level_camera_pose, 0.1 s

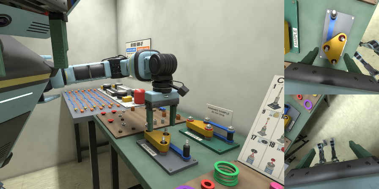R -140 6 226, 0 100 0, -10 0 -100, 110. L 67 233 559, 0 100 -1, -88 0 -47, 82. Base. Camera 317, 0 22 98, 100 1 0
R465502306500600500490500400110 L517558390500600499412500453082 B500500500

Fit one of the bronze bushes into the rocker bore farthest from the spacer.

L520556397500600499421500438042
